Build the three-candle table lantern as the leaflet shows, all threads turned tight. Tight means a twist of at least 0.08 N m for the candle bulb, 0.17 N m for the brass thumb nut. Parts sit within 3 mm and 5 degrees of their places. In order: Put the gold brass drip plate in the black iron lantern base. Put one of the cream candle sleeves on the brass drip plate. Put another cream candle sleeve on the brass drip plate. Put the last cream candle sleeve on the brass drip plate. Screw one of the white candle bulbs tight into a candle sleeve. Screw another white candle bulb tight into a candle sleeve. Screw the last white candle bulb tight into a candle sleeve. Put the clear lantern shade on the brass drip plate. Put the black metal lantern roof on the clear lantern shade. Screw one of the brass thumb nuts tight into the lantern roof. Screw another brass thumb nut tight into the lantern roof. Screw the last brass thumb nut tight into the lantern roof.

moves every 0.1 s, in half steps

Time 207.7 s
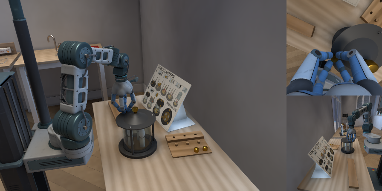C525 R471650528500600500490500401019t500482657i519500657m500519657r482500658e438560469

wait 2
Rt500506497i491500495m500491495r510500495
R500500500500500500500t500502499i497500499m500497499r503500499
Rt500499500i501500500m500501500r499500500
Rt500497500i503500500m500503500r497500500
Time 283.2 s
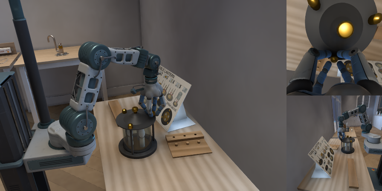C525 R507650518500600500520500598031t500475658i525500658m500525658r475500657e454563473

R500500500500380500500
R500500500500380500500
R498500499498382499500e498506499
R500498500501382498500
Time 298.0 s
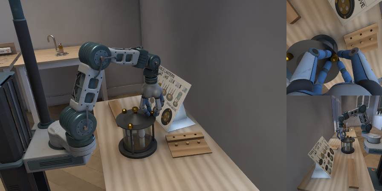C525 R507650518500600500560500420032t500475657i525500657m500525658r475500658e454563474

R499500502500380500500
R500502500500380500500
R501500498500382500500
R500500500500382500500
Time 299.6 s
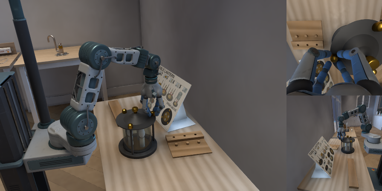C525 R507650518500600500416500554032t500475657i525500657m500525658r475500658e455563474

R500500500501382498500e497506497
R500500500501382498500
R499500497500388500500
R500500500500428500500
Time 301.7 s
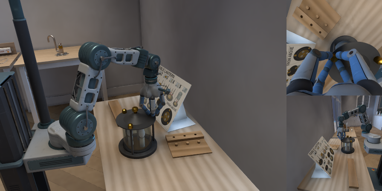C525 R507650518500600500400500504019t500480657i520500657m500519657r481500658e454563474

R501500498500620500500t500507497i490500495m500490495r512500495
R501500498500620500500t500508497i489500495m500488495r513500494
R501500498500620500500t500508496i489500494m500488494r514500493e501508498
R501500498499620502500
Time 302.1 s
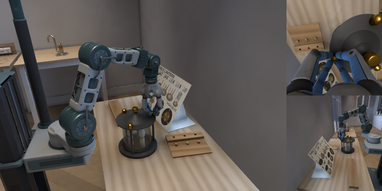C525 R507650518500600500440500580019t500481657i519500657m500519657r482500658e454563473

R499500497500620500500
R500502500500620500500
R498500499500620500500
R498500499499618502500
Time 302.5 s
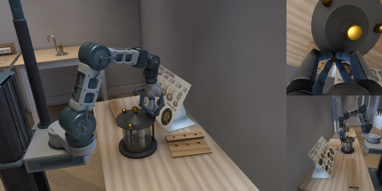C525 R507650518501600500523500597019t500481657i519500657m500518657r482500658e454563474

R498500499499618502500
R498500499500620500500
R498500499500620500500
R498500499502618501500
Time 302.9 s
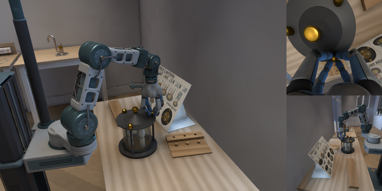C525 R507650518500600500589500545019t500481657i519500657m500519657r482500658e454562474

R498500499502618501500i490501495m501488494r514501493e500506496
R498500499500620500500
R498500499500620500500i490501495m501488494r514501493
R500500500500618500500t500507497i489501495m501488494r514501493
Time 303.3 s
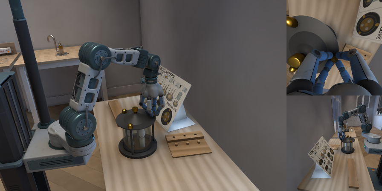C525 R507650518500600500592500461019t500481657i519500657m500518657r482500657e454563474

R500500500500618500500i489501495m501488494r514501493
R500500500500620500500i489501495m501488494r514501493
R500500500500620500500i490502495m501488494r514502493
R500500500501620498500i490502496m501488494r514502493
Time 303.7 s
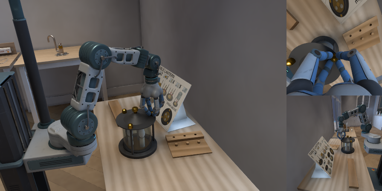C525 R507650518500600500529500404019t500481657i519500657m500518657r482500657e455562474

R500500500501620498500i490502496m502488494r514502493e497504497
R500500500500620500500i490502496m502488494r514502493
R500502500500612500500i490502495m502488494r514502493
R500502500500570500500i489502495m502488494r514502493
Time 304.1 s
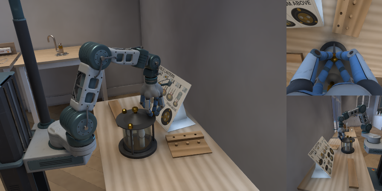C525 R507650518500600500450500413019t500481657i519500657m500518657r482500657e454563474

R500500500500526500500i489502495m502488494r514502493
Rt500506497i491502496m502490495r512502494
R500500500500500500500t500505498i493502497m502491496r510502495
Ri493502497m502491496r511502495
Rt500504499i495501498m501493497r508501497
Rt500501499i498500499m500498499r503500499
Rt500499500i501500500m500501500r499500500
Rt500497500i503500500m500503500r497500500
Rt500496500i505500500m500505500r495500500
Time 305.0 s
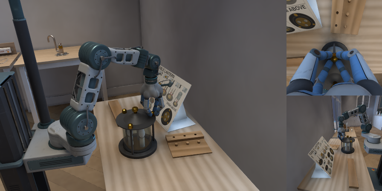C525 R507650518500600500446500416022t500479657i521500657m500520658r480500658e454563474

R500502500
Ri502500500m500504500r496500500
Rt500499500i501500500
R500500500500492500500t500499500
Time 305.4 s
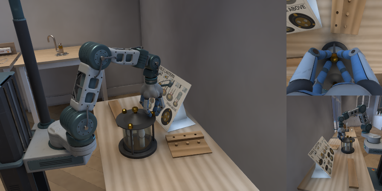C525 R507650518500600500446500416030t500476657i525500657m500525658r475500658e454563474

R500500500500452500500
R500500500500410500500
R500500500500388500500
R500500500500384500500
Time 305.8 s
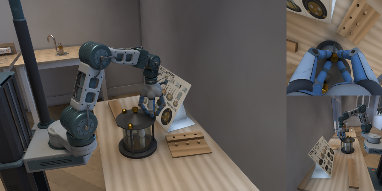C525 R507650518500600500498500400031t500475657i525500657m500525658r475500658e454562474

R500500500500384500500
R500500500500384500500
R500500500500382500500e499506497
R500500500500382500500
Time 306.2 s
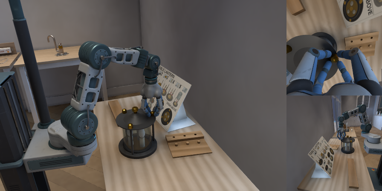C525 R507650518500600500574500433031t500475657i525500657m500525658r475500658e454563474

R501500498500382500500
R502500501500384500500
R500500500500384500500
R498498499500384500500
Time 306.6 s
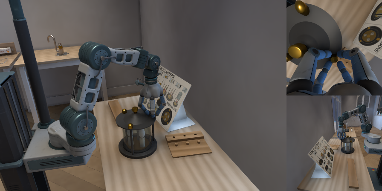C525 R507650518500600500599500512031t500475657i525500657m500525658r475500658e454563474

R500498500500382500500
R502500501500382500500
R500502500498384499500
R500500500498384499500e498506499
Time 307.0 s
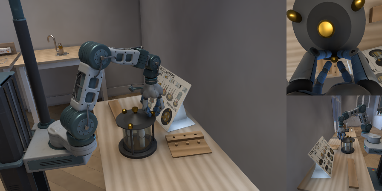C525 R507650518500600500556500583031t500475657i525500657m500525658r475500658e454562474

R499500502500382500500
R498500499500382500500
R500500500500384500500
R500500500500384500500
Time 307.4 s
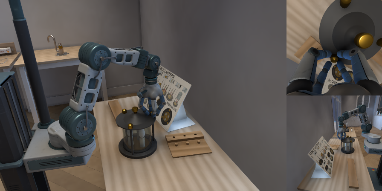C525 R507650518500600500474500596031t500475657i525500657m500525658r475500658e454563473

R500500500500384500500
R500500500500382500500
R500500500500382500500
R500500500501392498500
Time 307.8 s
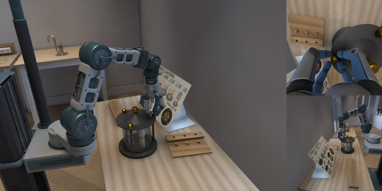C525 R507650518499600500410499543031t500475657i525500657m500525658r475500658e455563474

R500500500501432498500
R500500500498474499500
R500500500
R500500500500500500500
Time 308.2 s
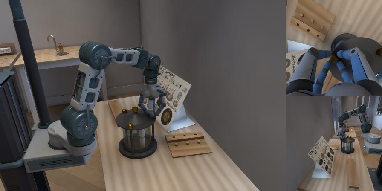C525 R507650518500600500401500514031t500475657i525500657m500525658r475500658e455563474

hold
hold
hold
hold
Rt500505500i496500500m500495500r506500499
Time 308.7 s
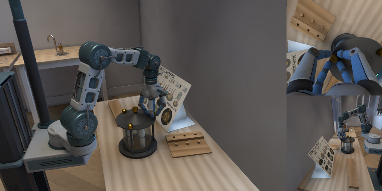C525 R507650518500600500401500514031t500475657i525500657m500525658r475500658e454563474

hold
Ri496500500m500495500r506500500
Rt500505500i496500500m500495500r502500500
Rt500499500i496500500m500495500r499500500
R500500500i495500500m500500499
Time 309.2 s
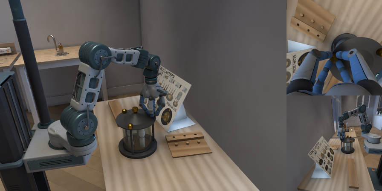C525 R507650518500600500401500514022t500479658i520500658m500520659r478500658e454562474

Rt500505497i494500497m500492496r509500496
Rt500514494i483500491m500481490r520500491
Rt500517492i479500487m500476487r525500487
Rt500515493i479500488r523500488
R500500500500526500500i479500488
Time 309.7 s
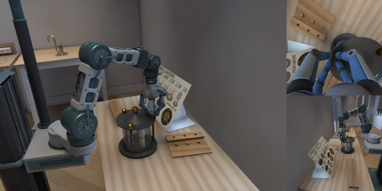C525 R507650518500600500401500514018t500481657i518500657m500518657r481500657e455563474

R500500500500570500500m500477487r523500488e499506497
R500500500500602500500t500515492i477500486m500475485r525500486
R500500500500614500500t500517491i474500484m500473483r527500484
R500500500500616500500t500519489i472500482m500470481r530500481
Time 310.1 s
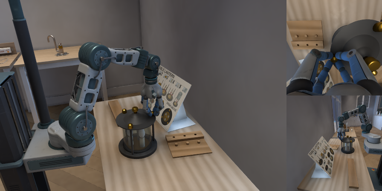C525 R507650518500600500429500570018t500482657i518500657m500518657r481500657e454563474

R500500500500616500500
R500500500500616500500r530500481
R500500500500616500500t500519490
R500500500500616500500e502506501
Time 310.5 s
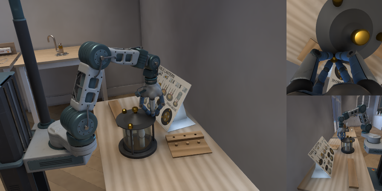C525 R507650518501600500506500600017t500482656i518500657m500518657r481500657e454562474

R500500500499616502500
R501500498500616500500
R501500498500616500500
R500500500502616501500
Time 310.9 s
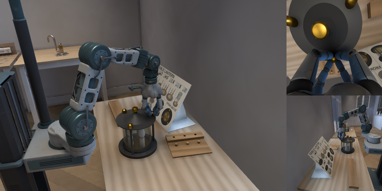C525 R507650518501600500579500561017t500482656i518500657m500518657r481500657e454563474

R501500498502616501500
R498500499500616500500
R498500499500616500500
R498500499500616500500e499508497
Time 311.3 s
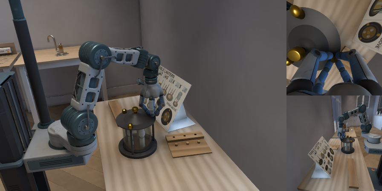C525 R507650518500600500598500481017t500482656i518500657m500518657r481500657e454562474

R498500499500616500500
R498500499500616500500i472501482m501470481r530501481
R498500499502616501500i472501482m501470481r530501481
R498500499502618501500i472501482m501470481r530501481
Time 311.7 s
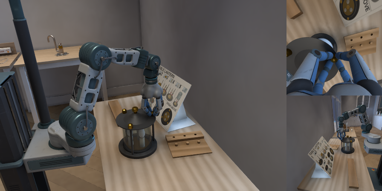C525 R507650518500600500551500414017t500482656i518500657m500518657r482500657e454563474

R498500499500618500500i472501482m501470481r530501481
R500502500500618500500i472501482m502470481r530501481
R500504500500618500500i472501482m502470481r529501481
R500504500500592500500i472501482m502470481r528501482
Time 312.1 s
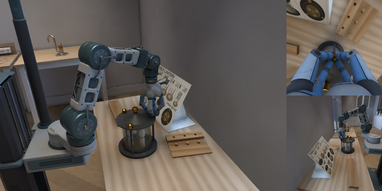C525 R507650518500600500470500405015t500483656i517500656m500517657r483500656e454562474

R500506500500548500500i473501482m502471481r528501482
Ri473501483m502471481r527501483
Ri473501483m502471481r527501483
Ri473501483m502471481r527501483
Rt500509496i486501493m501485492r514501493
Rt500499500i500500499m500500501r501500500
Rt500498500i502500500m500502500r498500500
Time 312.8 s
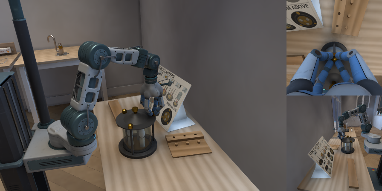C525 R507649518501600500451501413016t500483656i518500656m500518657r483500656e454562474

Rt500496500i504500500m500504500r496500500
Rt500494500i505500500m500506499r494500500
Rt500493501i506500501m500507500r492500501
hold
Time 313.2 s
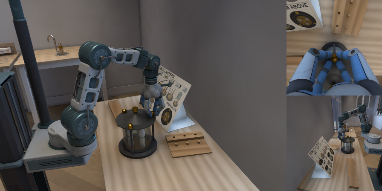C525 R507650518500600500450500413028t500476656i523500657m500523657r477500657e454562474

Rt500498501m500503501r497500501
R500492500
R500476500
R500452500
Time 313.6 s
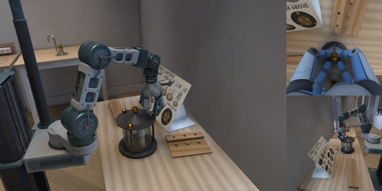C525 R507648518500600500451500413033t500474657i526500657m500526658r474500658e454562473

R500430500
R495416502503496499500
R487408506506486496500
R471412514513470488500
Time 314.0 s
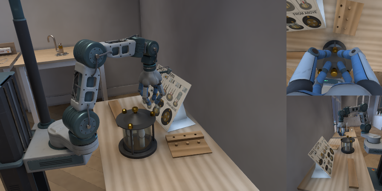C525 R506631519502600503454503411033t500474657i526500657m500526658r474500658e450559470

R452422524524450477500
R436432531528436468500
R429436533528432462500
R429440533526432456500
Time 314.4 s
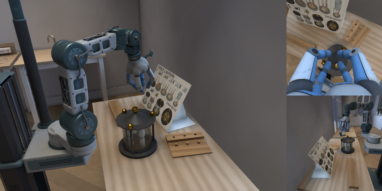C525 R494616525518595525498525403033t500474657i526500657m500526658r474500658e434557456

R429442528524434454500e419504417
R429446522524436454500
R427452512526440454500
R433460506523446457500
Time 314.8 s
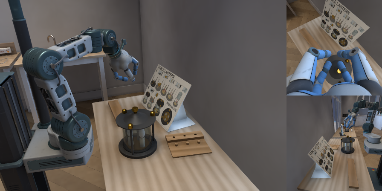C525 R479604531531579552551532420033t500474657i526500657m500526658r474500658e417558438

R441466503520454460500
R454474503517464468500
R469484503512476479500
R484492502507488488500
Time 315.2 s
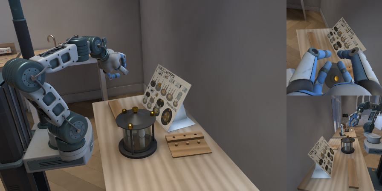C525 R469598532532564570577525441033t500474657i526500657m500526658r474500658e407563428

hold
hold
hold
hold
